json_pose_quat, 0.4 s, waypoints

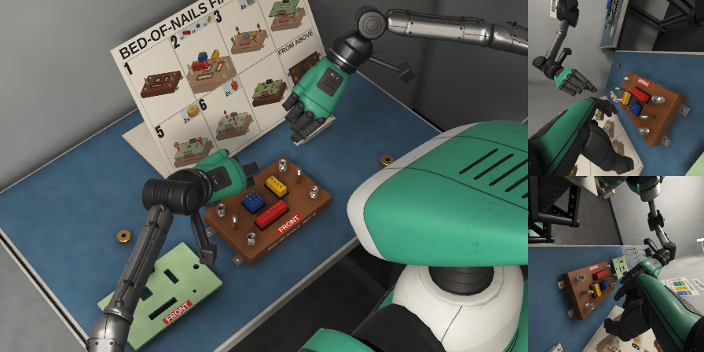R 463 -180 141, 41 19 -89, -35 94 4, 22, tips 15 21 124, 15 73 125, 6 43 74, -10 40 66, -21 39 59. L 489 3 111, 50 -21 -84, 33 94 -4, 85, tips 15 2 124, 24 -96 125, 6 -100 125, -10 -40 66, -22 -39 59. Camera -102 498 1156, 42 -43 -80, -73 -68 -1
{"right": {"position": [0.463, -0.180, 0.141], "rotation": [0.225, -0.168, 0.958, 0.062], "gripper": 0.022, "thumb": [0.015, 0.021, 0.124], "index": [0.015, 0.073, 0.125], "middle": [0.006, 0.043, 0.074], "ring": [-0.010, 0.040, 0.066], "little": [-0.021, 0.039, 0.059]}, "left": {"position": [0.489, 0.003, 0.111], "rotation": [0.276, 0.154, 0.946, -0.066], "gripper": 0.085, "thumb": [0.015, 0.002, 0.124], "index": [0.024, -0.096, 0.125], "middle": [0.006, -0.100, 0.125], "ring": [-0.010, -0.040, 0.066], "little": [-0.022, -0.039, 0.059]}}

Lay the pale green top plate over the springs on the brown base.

{"right": {"position": [0.464, -0.227, 0.142], "index": [0.015, 0.072, 0.125], "ring": [-0.010, 0.041, 0.065]}, "left": {"position": [0.491, 0.030, 0.116], "rotation": [0.244, 0.017, 0.968, -0.063], "gripper": 0.045, "thumb": [0.015, -0.019, 0.124], "index": [0.024, -0.076, 0.125], "middle": [0.006, -0.079, 0.125], "little": [-0.021, -0.039, 0.059]}}
